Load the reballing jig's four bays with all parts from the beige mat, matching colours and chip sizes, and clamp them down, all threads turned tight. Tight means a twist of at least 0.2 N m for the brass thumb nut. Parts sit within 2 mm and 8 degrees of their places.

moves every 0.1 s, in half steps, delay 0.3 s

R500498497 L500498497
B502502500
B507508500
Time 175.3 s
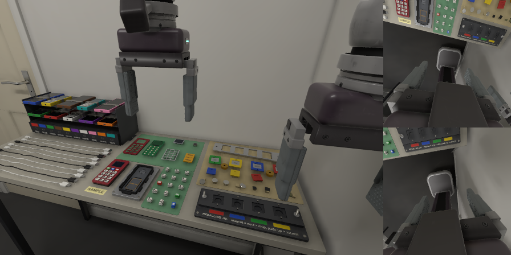C526 R542543289500600501598500480094e540423257 L487530324500600501598500480094e464425277

B515515500
B523523499
B529530499
B535537499
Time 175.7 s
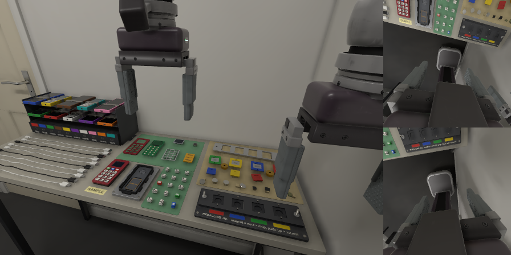C526 R542542291500600501598500480094e539423259 L486529325500600501598500480094e463425279

B540541499
B544545499
B546548499
B548550499
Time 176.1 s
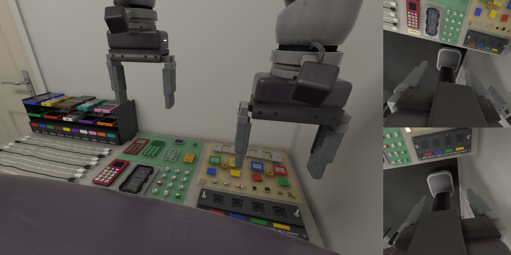C526 R531542307500600501598500479094e530423272 L476530341500600501598500479094e454425292

B549550499
B548549499
B545547499
B542543499
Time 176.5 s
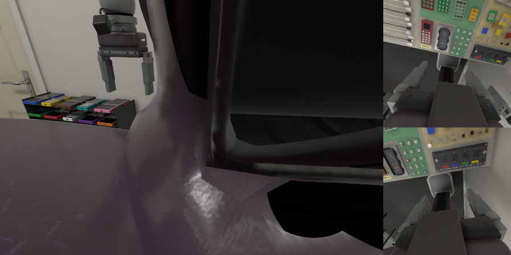C526 R515543330500600501598500479094e515423295 L460530365500600501598500479094e438425316

R500498494 B537538499
B532533499
B525526500
B519519500
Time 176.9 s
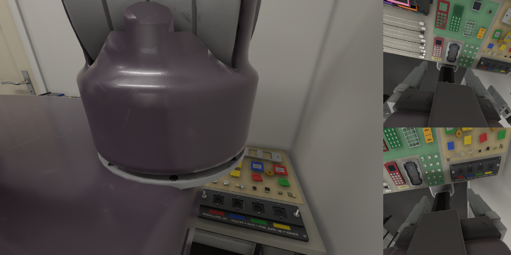C526 R500543353500600501598500479094e500423318 L445530388500600501598500479094e423425339

B511512500
hold
hold
hold
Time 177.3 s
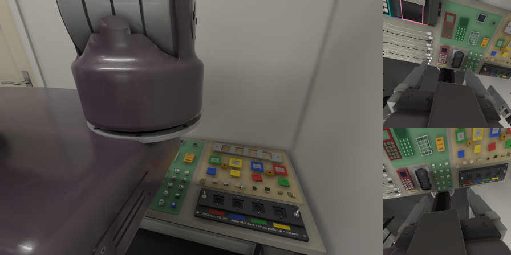C526 R492543365500600501598500479094e491423331 L437530400501600501598500479094e414425352

hold
hold
hold
hold
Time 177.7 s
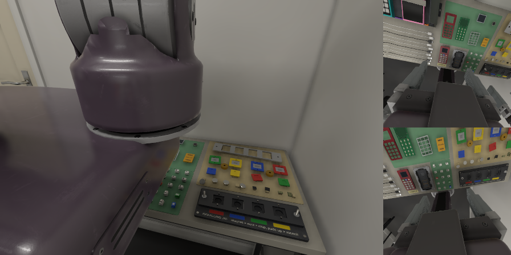C526 R492542364500600501598500479094e490423332 L437529399500600501598500479094e413425353

hold
hold
hold
R514498500 L498498493
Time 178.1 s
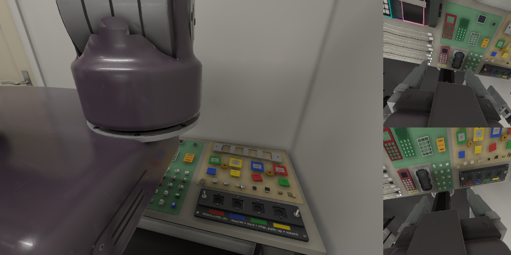C526 R492543365500600501598500479094e490423333 L437530400500600501598500479094e413425354

R534498502500500500460 L497498489
R561498502500502500460 L495498479
R582500500500502500460 L493500469
R596500500500502500472 L492498462
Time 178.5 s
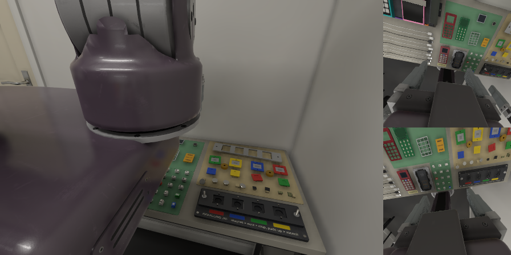C526 R494542365500600501598500479093e490423333 L437530399500600501598500479094e413425353

R605500503 L490498458
R599500503499502499500 L489498459
R589502502 L489498459
R564504502500502497500 L490498463
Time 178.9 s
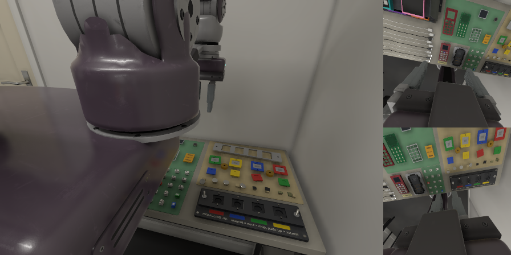C526 R512543366499600501597501477026e499424333 L436530393500600501598500479094e412423350

R538508500 L491500466
R517508500 L492500473
R506506497 L494498483
L497498492
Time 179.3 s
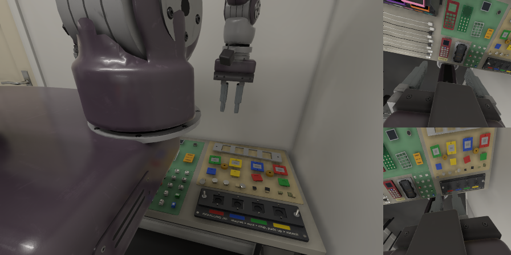C526 R528544367499600500597501476026e509427335 L434530385500600501598500479094e410421344

hold
hold
hold
L497498497
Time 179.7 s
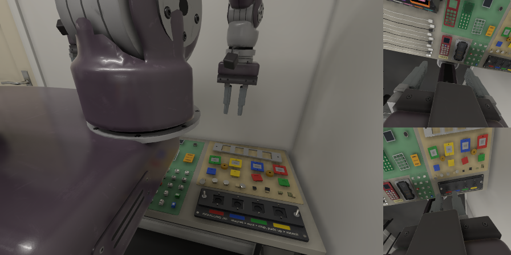C526 R530545367500600500597500476026e511428336 L434530382500600501598500479094e409420342

hold
R496498496
hold
R497496497
hold
R499498499
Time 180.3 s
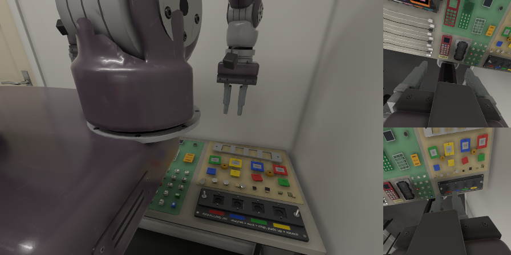C526 R530545366500600500597500476026e510428336 L434530382500600501598500479094e409420342

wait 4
R499500499 L499502499
R499508499e500510500 L499510499e500510500
R499520499e500522500 L499520499e500522500
R497532497e500534500 L499532499e499534499
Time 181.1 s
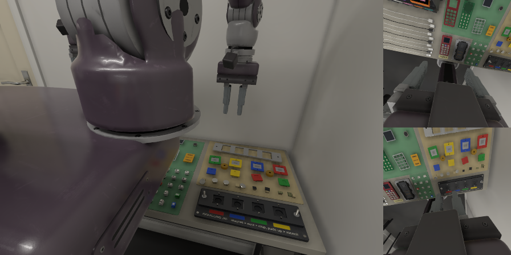C526 R530545366500600500597500476026e510428335 L434530382500600501598500479094e409420342

R497542497e503542503 L499542499e501540501
R499552499e504548507 L497552497e504546507
R500546500e503546506 L497546497e502542504
R499540499e501542501 L499540499e500540500
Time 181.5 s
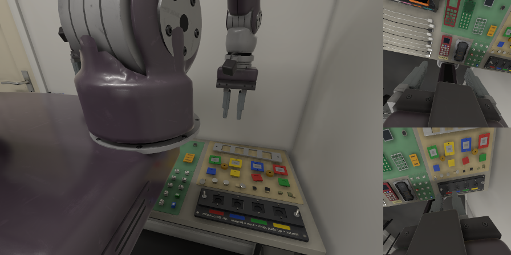C526 R529549366500600500597500476026e510432336 L434534382500600501598500479094e409425342

R497534497e499538499 L500534497e500538497
R498538496e500540500 L498538496e500540500
R500538497e500540500 L499538499e500540500
R499536499e499540499 L499538499e499540499
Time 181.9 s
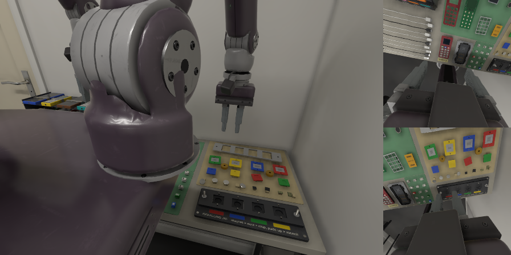C526 R530559367500600500597500476026e511442337 L434544382500600501598500479094e410434343

R499536499e499540499 L499538499e499540499
R499540499e500542500 L499540499e500540500
R499538499e500542500 L499538499e500540500
R499538499e500540500 L499538499e499540499
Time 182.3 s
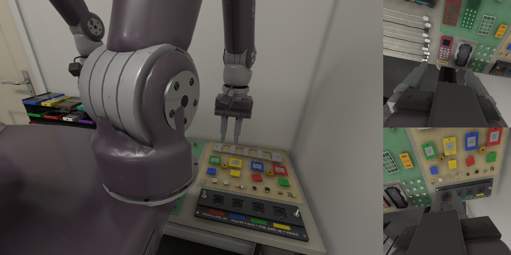C526 R530568366500600500597500476026e511450337 L434553382500600501598500479094e410442343

R499538499e500540500 L499538499e499540499
R499540499e500542500 L497540497e500540500
R499538499e500540500 L497540497e500540500
R499536499e499538499 L499536499e499540499
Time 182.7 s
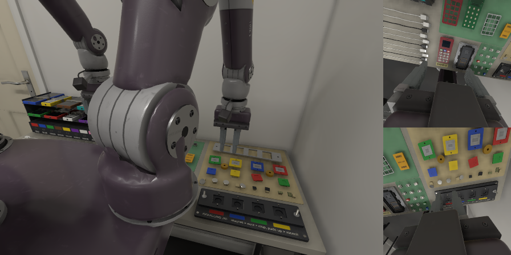C526 R530576366500600500597500476026e511459337 L434561382500600501598500479094e410451343

R499538499e499540499 L499538499e499540499
R497534497e497538497 L500536497e498540496
R499526499e494534492 L500528497e496536493
R499514499e496520493 L499514499e496522493
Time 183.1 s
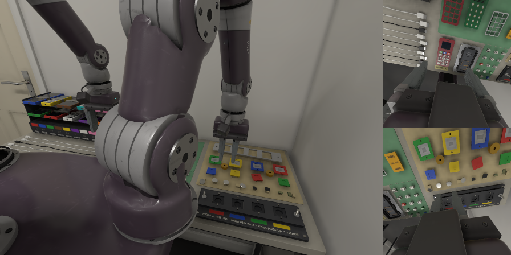C526 R530586367500600500597500476026e511470337 L433571382500600501598500479094e410462343

hold
hold
hold
hold
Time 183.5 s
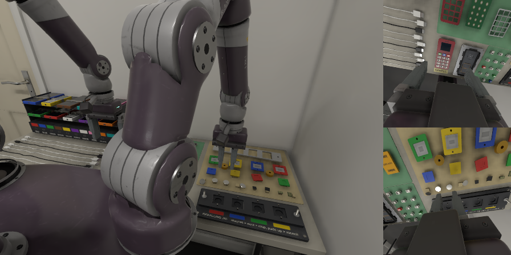C526 R529591367500600500597500476026e510474335 L434576382500600501598500479094e409467342

hold
R483500498500502500500
R466500498500504500500
R449500499501506499500
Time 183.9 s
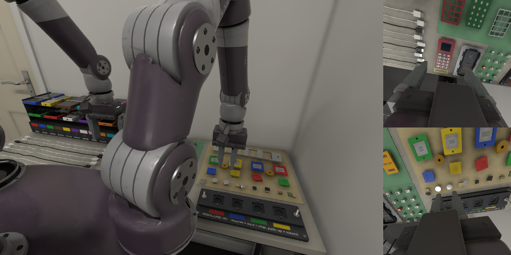C526 R529591367500600500597500476026e510474336 L434576382500600501598500479094e409467342

R442502500501506499500
R453514500
R473528499500504500500
R490532499
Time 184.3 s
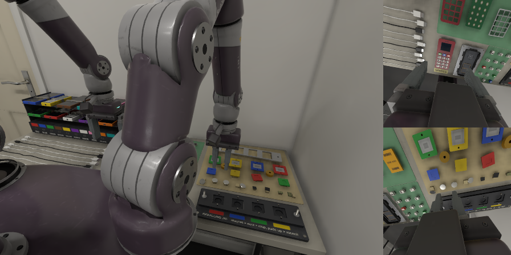C526 R523591367500600500596500473026e507474336 L434576382500600501598500479094e409467342

R496526499501500501500
R494514497510500498500
R491504497517502494500
R489498500524504492500
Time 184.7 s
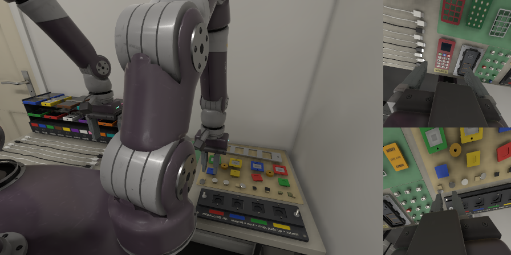C526 R517597367501600500596499471026e505477340 L433576382500600501598500479094e409467342

R487496499527504492500e478502457 Le500498500
R489496498528506491500
R490498499525506491500
R490500496522504491500
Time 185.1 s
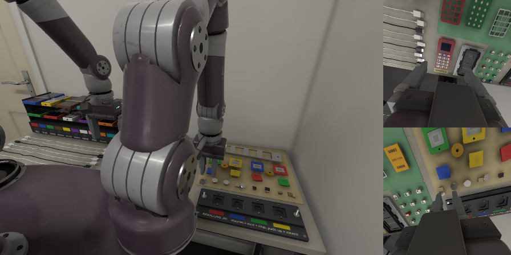C526 R515598367504599511595500470026e504476339 L433576382500600501598500479094e409467342

R489502498521502492500e476520453 Le500498500
R487506499520504494500e490510485
R489518500520504494500e499514518
R493528499517502494500e507520534
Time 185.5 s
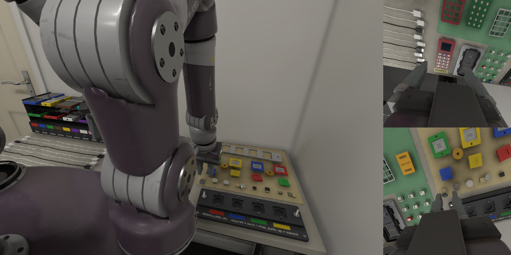C526 R513598367511595529594499466026e497480324 L433576382500600501598500479094e409467342

R496528499e510522537
R497522497 Le498504496
hold
hold
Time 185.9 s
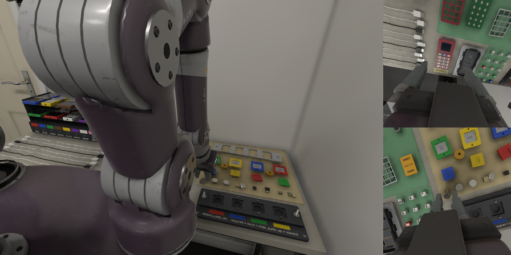C526 R511602367517589542593500464026e496484327 L433576382500600501598500479094e410466343

hold
hold
hold
hold
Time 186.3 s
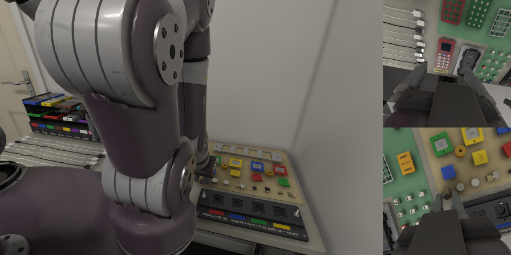C526 R511604367517589542593500464026e497486328 L433576382500600501598500479094e409467342

R500500500
R501500501
hold
hold
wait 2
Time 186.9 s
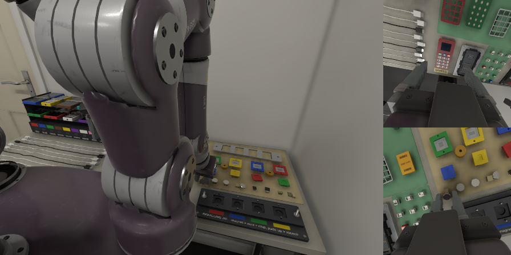C526 R511605367517589542593500464026e497486328 L433576382500600501598500479094e409467342

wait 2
R500500500500500503500e506498511
R499502501499498504500e510498518 Le501498501
R499506504497498506500e512502522
R499508504
R500506503
R499506501
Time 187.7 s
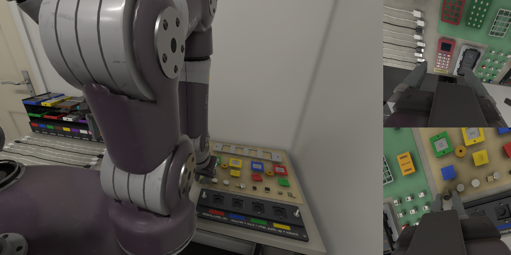C526 R511605367515590542593501464026e498485330 L433576382500600501598500479094e409466343

hold
hold
hold
R500498497500500500491
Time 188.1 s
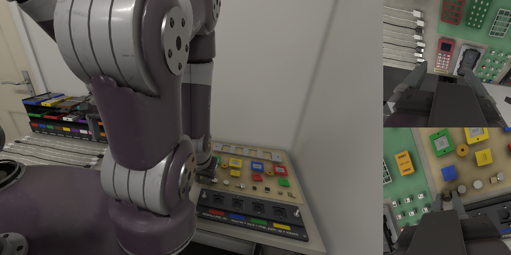C526 R511607368513590541594502465026e499487332 L433576382500600501598500479094e410466343

hold
hold
hold
R499498499500500500497
hold
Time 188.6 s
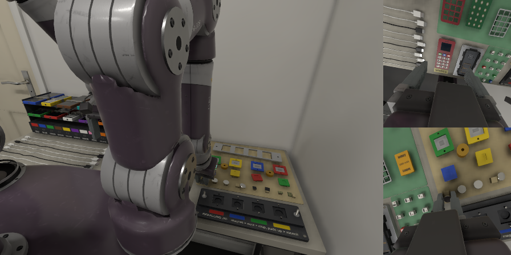C526 R511607368513590541594502465019e499487332 L433576382500600501598500479094e409466343

hold
R499494499
R498488496e500488500 Le500500500
R498478496e500478500 Le499500499
R500470497e498472496 Le499502499
R499460499e494464486 Le497502497
R499454499e492460479 Le499504499
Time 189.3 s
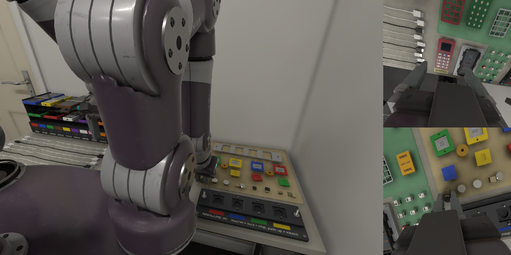C526 R511605368513590541594502465019e499486332 L433576382500600501598500479094e410466343

R499460499e494466478
R500472500e497478486 Le501500501
R500486500
hold
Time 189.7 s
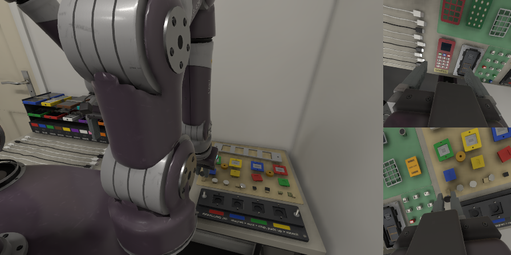C526 R511597368513590541594502465019e498478329 L433576382500600501598500479094e409467342

hold
hold
Re505496513 Le500502500
Re509494525 Le500504500
hold
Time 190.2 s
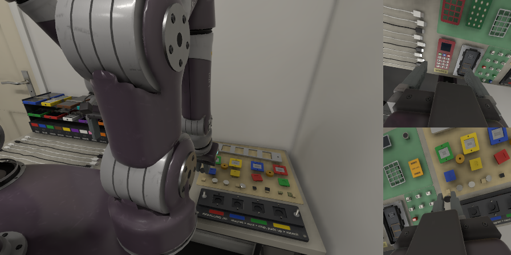C526 R511594368513590541594502465019e498475327 L433576382500600501598500479094e409466342

hold
R499500499490500505500
R498502496479500508500
R498502496472500509500
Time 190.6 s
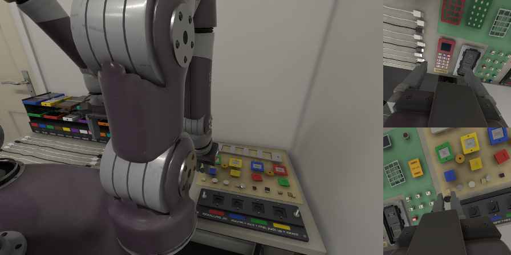C526 R511594368513590541594502465019e499475330 L433576382500600501598500479094e409467342

R498502496472500509500
R498500496473500508500
R503502494476500505500
R500504494478500506500
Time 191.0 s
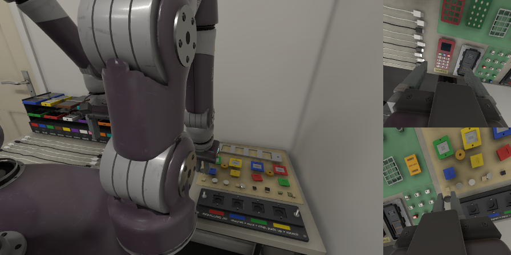C526 R511595367509595529593502465019e499474332 L433576382500600501598500479094e409467342

R496504496476500511500
R496502496478500509500
R498500496487500505500
hold
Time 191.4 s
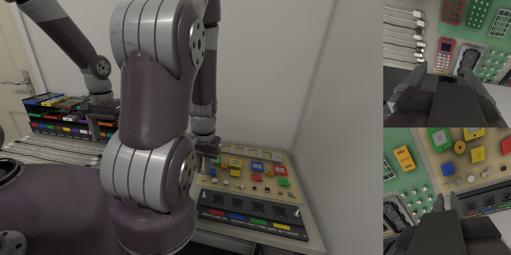C526 R511596366505599511593500464019e501473339 L433576382500600501598500479094e409467342

hold
hold
R499498499
R501498493500498500500
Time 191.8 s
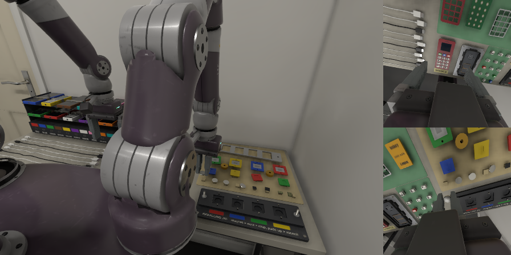C526 R511596366500600501593500464019e502474341 L433576382500600501598500479094e409467342

R509498481500496500500
R519498465500494500500
R530498448500492500500
R535500440500488500500
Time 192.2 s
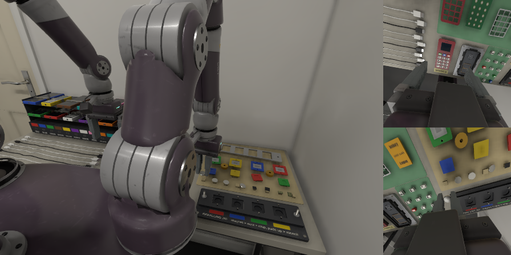C526 R511596365500600501594500465019e502474341 L433576382500600501598500479094e409467342

R536504435500488500500
R529512443499490499500e528508477
R522524463499494499500
R509532479499496499500
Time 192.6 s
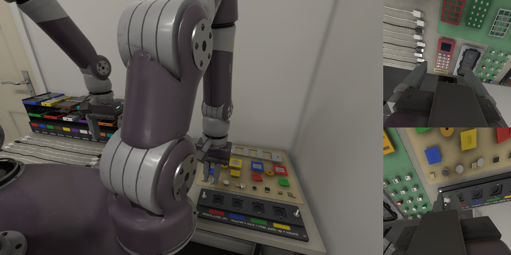C526 R518597355500600501596501472019e507473336 L433576382500600501598500479094e409467342

R504530490
R501522496
hold
R499502499
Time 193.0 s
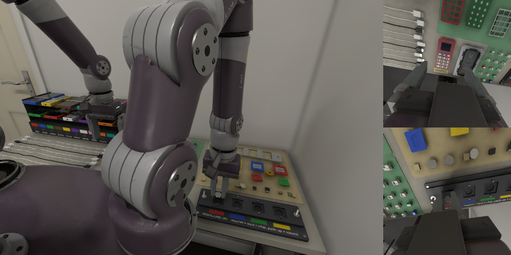C526 R522602348500600501597500476019e513476335 L433576382500600501598500479094e409467341

hold
hold
hold
hold
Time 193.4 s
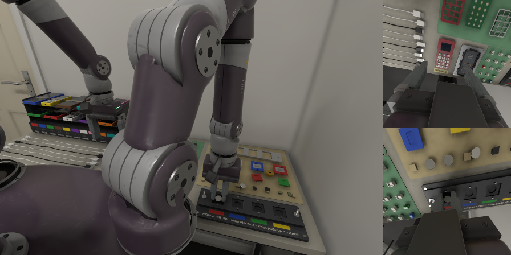C526 R522604347500600500597500476019e515478337 L433576382500600501598500479094e409467341

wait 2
R500500500499500501500
hold
R499502499
R499502499e497502497
Re494504495 Le498502496
hold
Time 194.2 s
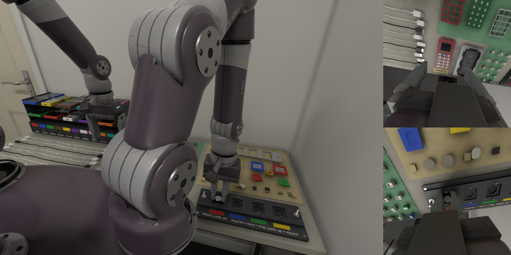C526 R522605348500600500597500476019e515479338 L433576382500600501598500479094e409467341

hold
hold
R499498499499500499504
hold
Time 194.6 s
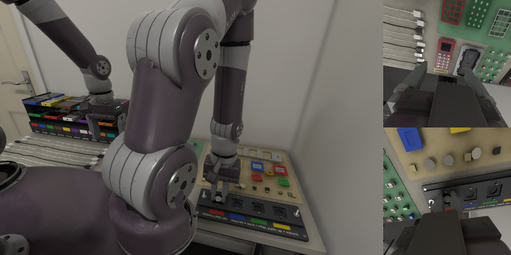C526 R522605348500600500597500476019e515479337 L433576382500600501598500479094e408468341

R499498499500500500500
hold
hold
hold
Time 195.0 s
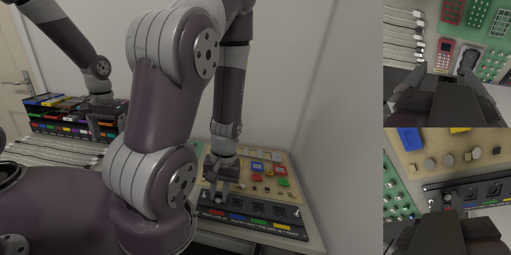C526 R522605348500600499597500476023e514479337 L434576382500600501598500479094e409468341

R499486499
R499472504
R499462524
R499462548500500500503
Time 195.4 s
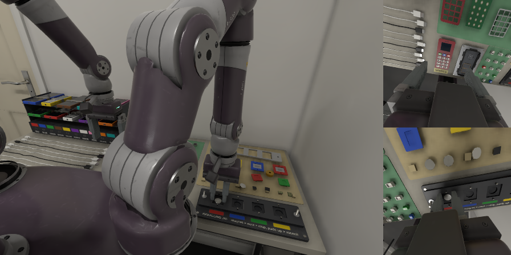C526 R522605348500600499597500476023e515479337 L434576382500600501598500479094e409468341

R498474569503500500500
R497492579
R498512569
R499526548
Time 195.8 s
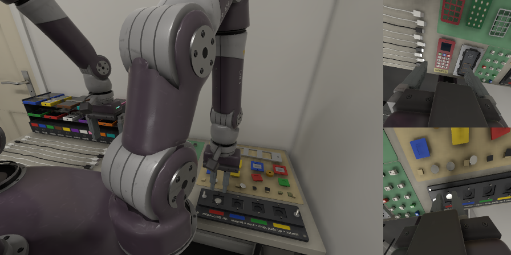C526 R522598353500600499597500476026e510475334 L433576382500600501598500479094e409468341

R499532524
R497528506
R499516499
R499504499
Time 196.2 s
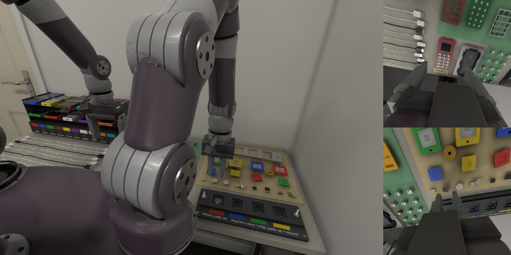C526 R522600367500600500597500476026e509479342 L433576382500600501598500479094e409468341

hold
hold
hold
hold
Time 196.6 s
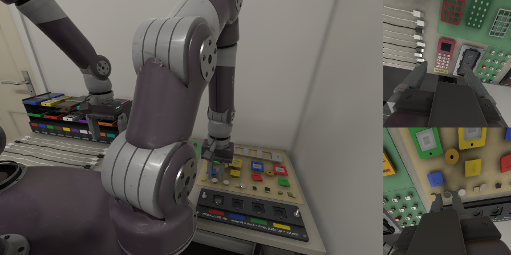C526 R522604368500600501597500476026e510482345 L433576382500600501598500479094e409468341

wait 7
R498502496501500499500
R498508496
R499510499
R500508500
R499504499
